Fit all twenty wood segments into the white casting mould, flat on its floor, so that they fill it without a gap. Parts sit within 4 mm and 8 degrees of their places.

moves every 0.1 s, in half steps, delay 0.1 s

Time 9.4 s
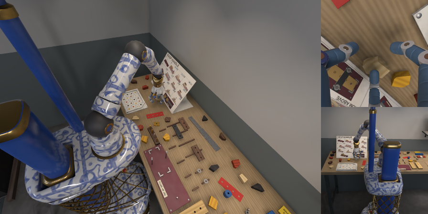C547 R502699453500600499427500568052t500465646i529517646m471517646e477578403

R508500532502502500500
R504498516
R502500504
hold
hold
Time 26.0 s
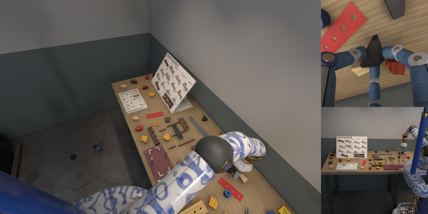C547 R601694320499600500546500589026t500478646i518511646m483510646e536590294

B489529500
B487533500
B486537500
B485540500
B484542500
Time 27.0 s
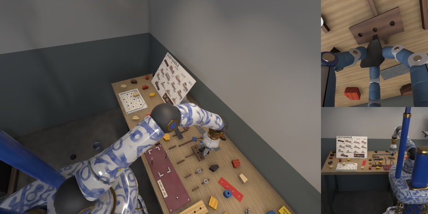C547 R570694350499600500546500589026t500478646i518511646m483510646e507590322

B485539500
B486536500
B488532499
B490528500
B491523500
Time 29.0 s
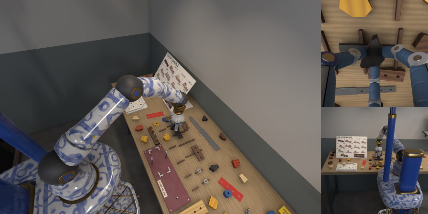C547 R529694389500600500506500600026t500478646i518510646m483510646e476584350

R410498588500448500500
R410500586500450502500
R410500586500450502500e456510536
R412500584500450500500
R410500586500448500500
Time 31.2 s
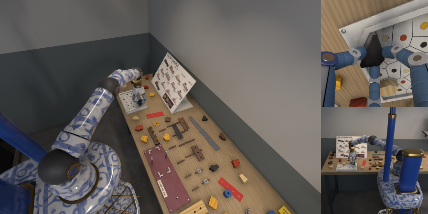C547 R467699448500600499409501541026t500478646i518510646m483510646e447607375

R506506500498502500500
R502508498
R500510498
R500510500
hold
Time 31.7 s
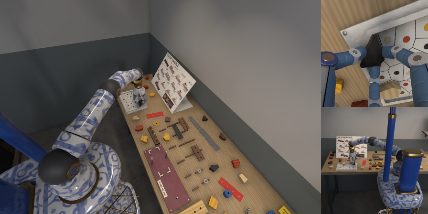C547 R469701448500600497409501541026t500478646i518510646m483510646e447609376

hold
hold
R500502500t500511495i489492494m511492494
R500504500500498498500t500504499i496497499m504497499
Rt500499500i501500500m499500500
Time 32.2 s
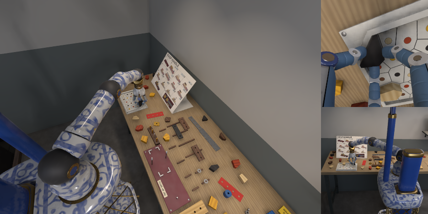C547 R469702448500600497409501541026t500478646i518510646m483510646e447610376

Rt500499500i501501500m499501500
R500498500t500498499i501501499m499501499
R500494500t500498500i502501500m498501500
R500486500t500494500i505503500m494504500
R500480498t500489500i510506500m489506500
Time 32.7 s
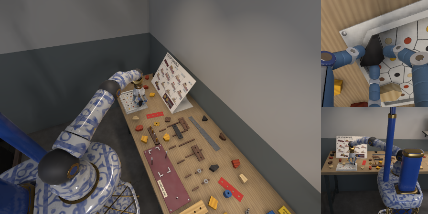C547 R468701448501600497409502540034t500474646i522512646m479512646e447610376

R500482498t500489500i511506500m489507500
R504486496502502502500m492505500
R520492486
R540492472
R564496454m499500500
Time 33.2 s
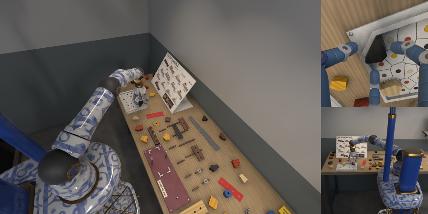C547 R471698446500600499409501541058t500463646i532518646m468519646e448605375

R584498438502502500500
R596498428
R602498426500502502500e552474466
R602498426500502502500
R602500426500502500500
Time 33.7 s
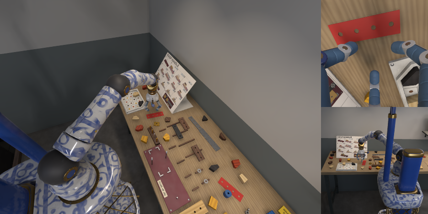C547 R498697427499600500410499543059t500463646i532518646m468519646e464595365

R598500428
R592500434500504500500
R572504448
R550510462
R526512480498500498500
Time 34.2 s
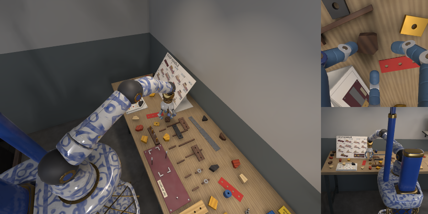C547 R518698412499600500411499545059t500463646i532518646m468519646e474594357

R510512494
R502508500
hold
hold
R498510500500502500500t500502500i498499500m502499500
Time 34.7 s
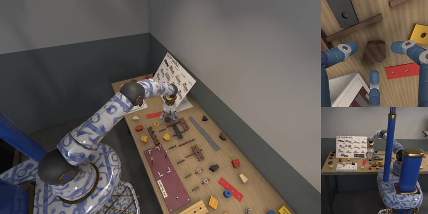C547 R521700410500600500411500545059t500463646i532518646m468519646e476597356

R496522500500504500500t500504500i496498500m504498500
R496522500500504500500
R498516500t500504500i496498500m504498500
R500508500t500504500i497498500m504498500
Ri497498500m504498500
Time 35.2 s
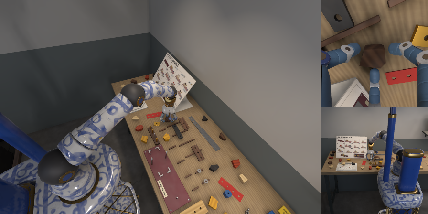C547 R520705410499600499412500547049t500468646i528516646m472516646e476599357

Rt500504500i497498500m504498500
Rt500504501i497498501m503498501
Ri497498501m503498501
Rt500504500i496498500m504497500
R498498500502502500500t500505500i495497500m505497500
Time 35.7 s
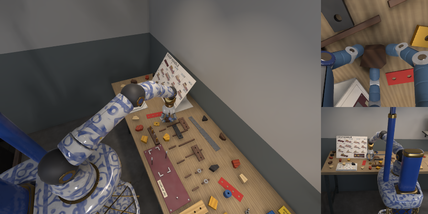C547 R520705410500600500412500547038t500473647i524513647m477513647e476599357

R492486504502510500500t500502499i497499499m503498499
R482472510500522500500t500506497i491495496m509495496
R468458518500544502500t500512495i485491493m515491492
R454454526500562502500t500515494i482489491m518489491
R444468532500574500500
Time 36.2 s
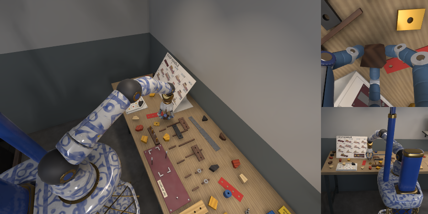C547 R515698413499600500426499567034t500474646i522513646m480512646e473594358

R438486534498582500500m516490492
R438496536500584500500e444496534
R438500536500584500500e444500532
R438498536500584502500e448502528
R438500534500584502500
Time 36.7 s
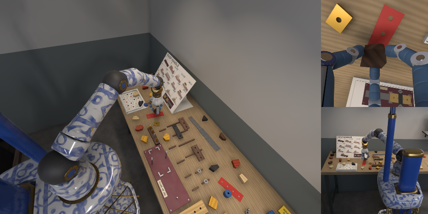C547 R497695423500600500500500600033t500474646i522513646m480512646e456590367

R438500534500584500500
R438500536500584500500t500515494i484489492m515490492
R438500536500584500500
R438500534500584500500
R438500534502584500500
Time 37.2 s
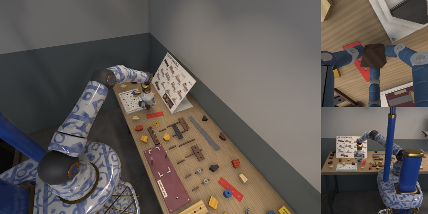C547 R480695433500600499571501570033t500474646i522512646m480512646e443593373

R438500534502584500500
R438500536500584502500
R440500536500584502500i484488492
R440498534500584500500
R438500534500584500500
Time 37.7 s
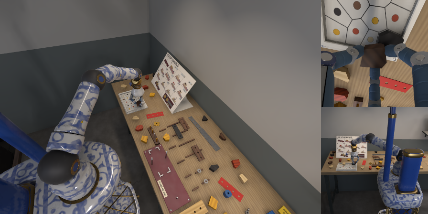C547 R464695442499600499600501499033t500474646i522512646m480512646e431598377

R440500534502582500500e456528510
R444502532502578500500
R454508524502560500500
R470516518502542500500
R484518508500524500500
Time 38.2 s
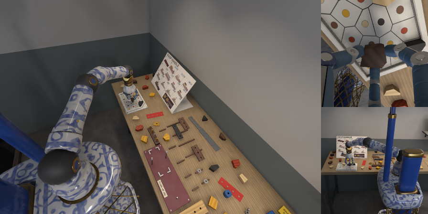C547 R451697450500600500581500441033t500474646i522512646m480512646e422606379

R494514502m514490493
R500508500
hold
Ri484487492
R500500500
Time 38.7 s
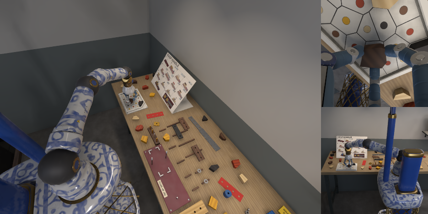C547 R450699450500600500579500438033t500474646i522512646m480512646e422608379

R500500500502502502500
R500502496504508502500
R500502494506514502500
R500506496504510502500i484487491m513489493
R500508498
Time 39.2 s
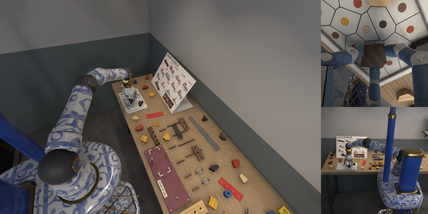C547 R450700449499600503574503433033t500474646i522512646m480512646e421606379

R500512500
R500510500
hold
R500502500
hold
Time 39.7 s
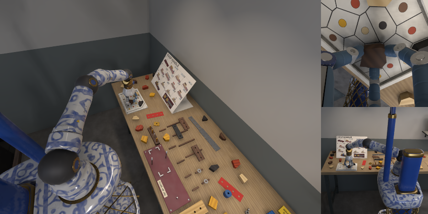C547 R450702449498600503574503433033t500474646i522512646m480511646e422606379

hold
R500502498t500512495i488490494m510492495
Rt500504499i496497499m503497499
R500502500t500499500i501500500m499500500
Rt500499500i501501500m499501500
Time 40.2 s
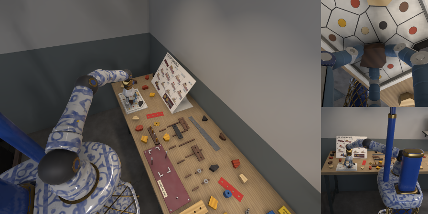C547 R450703449498600503574503433036t500473647i523512647m479512646e422607379

R500498500t500499500i501501500m499501500
R500494500t500498500i502501500m498501500
R500486500t500495500i505503500m494503500
R502480500498500498500t500491500i508505500m490506500
R508478502t500493500
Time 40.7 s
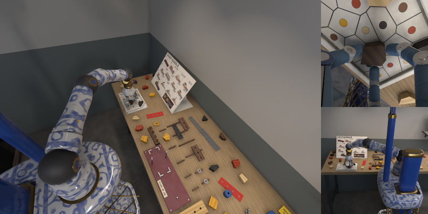C547 R450701449499600503574502433048t500467647i528516647m474515646e421606379

R516480508498500500500
R532482516498500500500
R540484520496500500500
R534492516
R524498510498500500500
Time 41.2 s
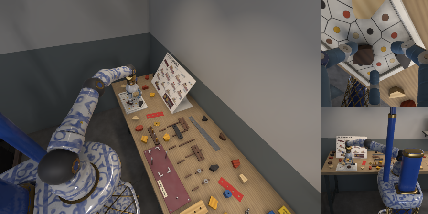C547 R458696453499600500574501433058t500463647i532518647m468518646e430612379

hold
R504500500
hold
hold
B500499500
B502493500
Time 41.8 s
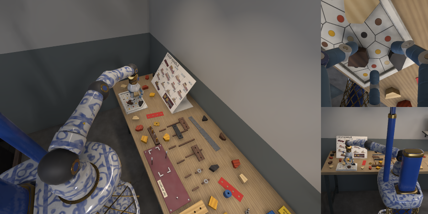C547 R459696454499600500574500433058t500463647i532518647m468518646e433615379

B506482500
B511470500
B515459500
B518450499
B519444499
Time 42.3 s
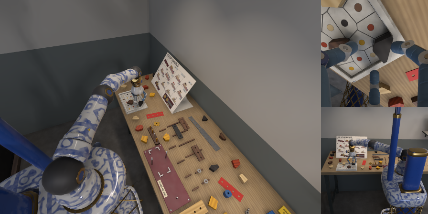C547 R470696443499600499574500433058t500463647i532518647m468518646e446615366

B520441500
R500498500 B520442500
B519445500
B517451499
B514460500
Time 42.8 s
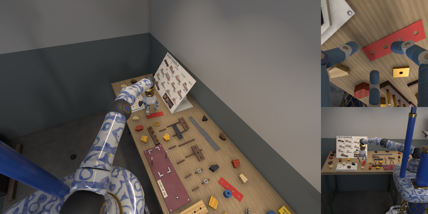C547 R493696419499600500574500433058t500463647i532518647m468518646e468615343

B510471500
B506484500
B504493500
B509489500
B518477500
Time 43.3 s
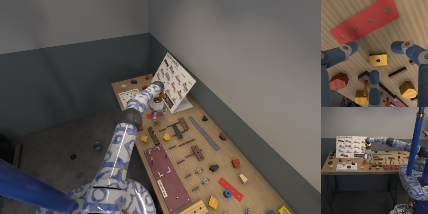C547 R501696411499600500574500433058t500463647i532518647m468518646e475615337

B526465500
B530459499
B531458500
B528463500
B521472500
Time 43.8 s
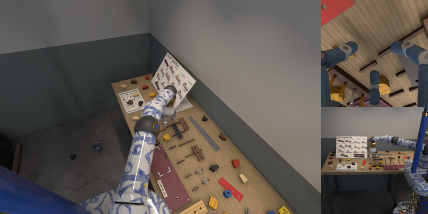C547 R521696401499600500574500433058t500463647i532518647m468518646e494615327

B511485500
hold
hold
hold
hold
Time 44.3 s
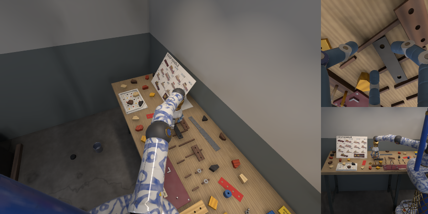C547 R529696397499600500574500433058t500463647i532518647m468518646e503615322

hold
hold
R512500490500496500500
R528500480500492500500
R550498464500484500500
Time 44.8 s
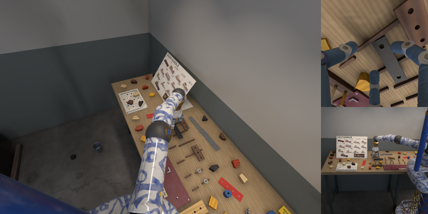C547 R530696396499600500575500433058t500463647i532518647m468518646e503614322

R570498448500476500500
R584498436500472500500
R594498430500470500500
R596498428500470498500
R596498428498470498500
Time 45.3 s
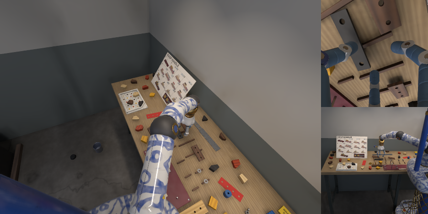C547 R552696380499600500589501454058t500463647i532518647m468519646e511600318

R596498430498470500500
R596500430500468500500
R596500428500468500500e554490476
R596500428500470500500
R596500428498470500500
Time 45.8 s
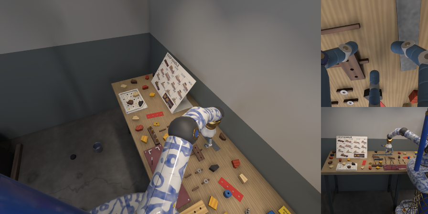C547 R578696360499600500598501481058t500463647i532518647m468519646e526596311

R596498428500468498500
R594500430500468498500
R596500430500470500500
R594500432500472500500
R586500434500472498500
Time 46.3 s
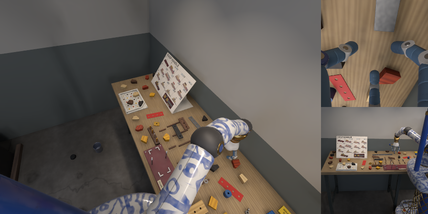C547 R601696343499600500600501507058t500463647i532518647m468519646e541597303

R568506448500478498500
R548514464500484500500
R524518482
R508516494
R500508500500500498500
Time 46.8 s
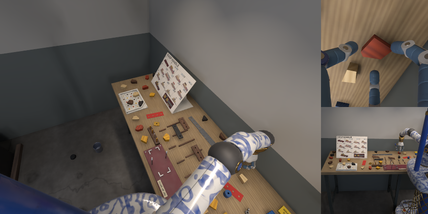C547 R617699331498600500597502525058t500463647i532518647m468519646e552604296

R500502500
hold
hold
R498510506500498500500t500504500i497499500m502499500
R498520508t500506500i495497500m504498500
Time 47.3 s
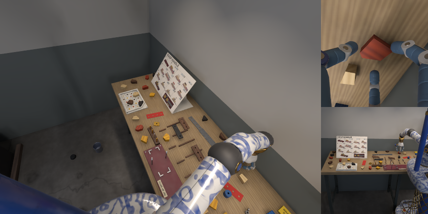C547 R617700331499600500597501525058t500463647i532518647m468519646e552604296

R500520506498498500500t500506500
R500512504t500506500i495497500m504498500
R500508500t500506500i495497500m504498500
R500502500t500506500i495497500m504498500
Rt500506500i495497500m504497500
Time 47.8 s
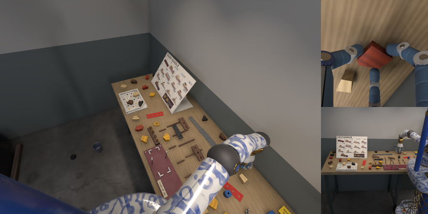C547 R617704333499600499596501527042t500473647i525514647m474516646e553609296

Rt500506500i495497500m504497500
Rt500506500i495497500m504497500
Rt500503499i496498499m503498499
R500498498t500505497i492496496m508496497
R494486488t500510495i487493493m514492494
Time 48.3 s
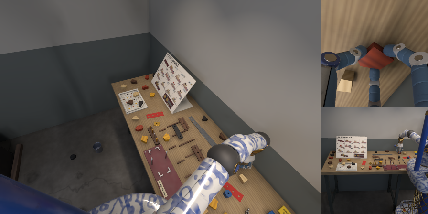C547 R617704332499600499596501527034t500478647i521512647m476514647e553608296

R484470474t500514493i482490490m519490491
R470456452e472414498
R458452430m518490491e464398490
R452464420t500512495i483492492m518489491e468406480
R452482422500500502500e476428478
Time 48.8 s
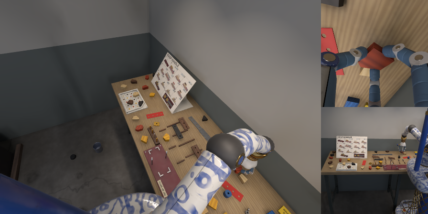C547 R608694318500600500596500527031t500479646i520511646m477514646e546586294

R466494440
R478498462
R490500484
hold
R500500500i482493492
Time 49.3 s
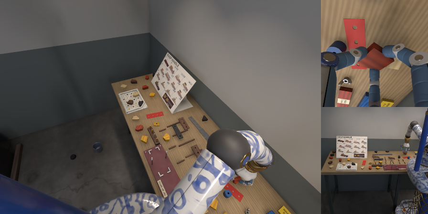C547 R603694310499600500596501527031t500479646i520511646m477514646e543579291

hold
hold
B498503500
B494508500
B489513500
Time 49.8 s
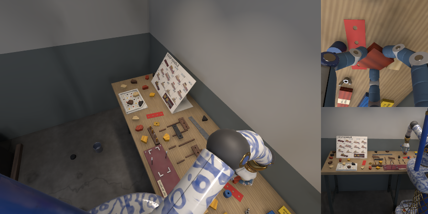C547 R602694310499600500596501527031t500479646i520511646m476513646e543579291

B484518500
B480523500
B478527500
Ri482494492m519491491 B475530501
B473533501
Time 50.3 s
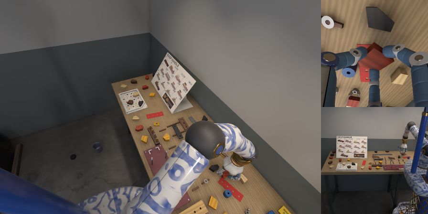C547 R588694316499600500596501527031t500479646i520511646m476513646e531579297

B472534500
B471535500
B471534500
B472534501
B473532501
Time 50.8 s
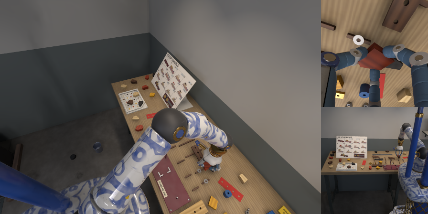C547 R564694328499600500596501527031t500480646i520512646m476514646e505579309

B475529500
B479525500
B482522500
B486517500
B490512500
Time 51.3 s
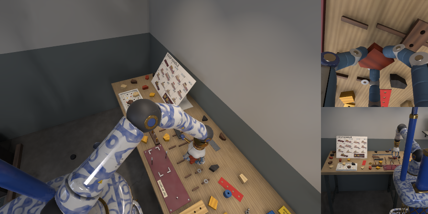C547 R548694335499600500596501527031t500480646i520512646m476514646e489579316

B495506500
Rt500511495i481495492 B500504500
B506509500
B511519500
B517530500
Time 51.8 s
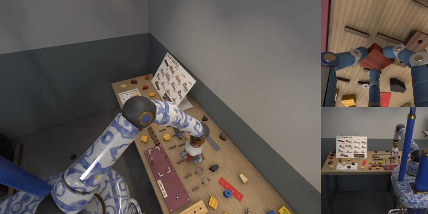C547 R547694340499600500596501527032t500480646i519512646m476514646e488579322

B522539500
B526546500
B529552499
B531556499
B532557500
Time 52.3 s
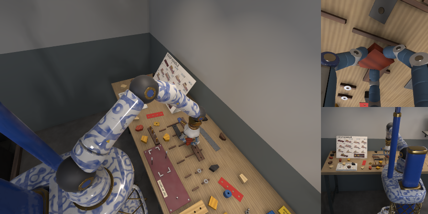C547 R549694366499600500596501527032t500480646i519512646m476514646e489579344

B532556500
Rt499510496i482494492m520491491 B530553500
B528549499
B524543499
B520535500
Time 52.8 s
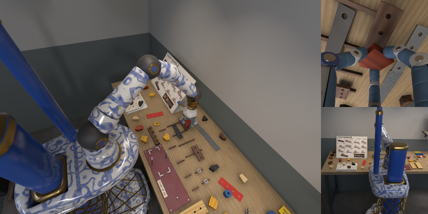C547 R552694401499600500596501527032t500480646i520512646m476514646e492579382

B515525500
B509515500
hold
hold
Rt499509496m521491490
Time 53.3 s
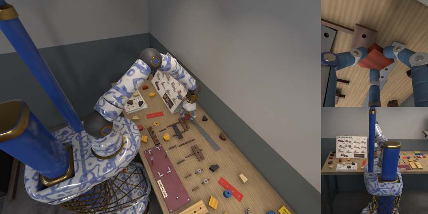C547 R553694410499600500596501527032t500480646i520512646m476514646e493579391

hold
hold
hold
R484488502500506500500
R466478504500512500500
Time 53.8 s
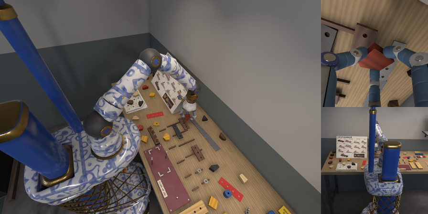C547 R552694409499600500596501526032t500480646i520512646m476514646e493579391

R436472510500522500500
R408476516500534500500
R390484524500540500500
R382494532500544500500
R380500538498546502500
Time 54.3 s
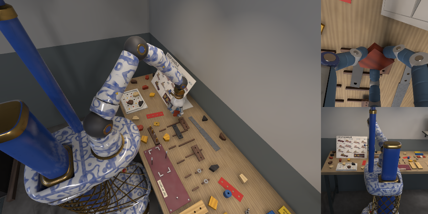C547 R530688414500600500600500499032t500480646i520512646m476514646e479569393

R382500544498546502500t499509497i483494492m521492490
R386498552500544502500
R388498556500544502500e410498524
R392500564500544502500
R396500570500546500500
